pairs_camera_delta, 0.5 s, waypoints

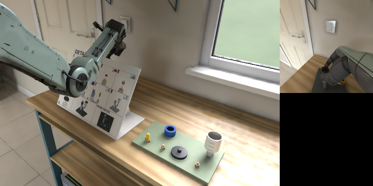R -173 -205 1102, -49 58 65, 48 -45 76, 12, tips 19 34 148, 21 76 150, 8 54 76, -13 51 68. Camera 565, 2 -87 -49

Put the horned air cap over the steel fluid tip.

position x=+0 y=+10 z=+4 rotation rx=+0.1 ry=+0.1 rz=+0.0 grip=-12 thumb thumb_x=+1 thumb_y=+10 thumb_z=-3 index index_x=+1 index_y=-9 index_z=-2 middle middle_x=+0 middle_y=+0 middle_z=+1 ring ring_x=+0 ring_y=-1 ring_z=+0
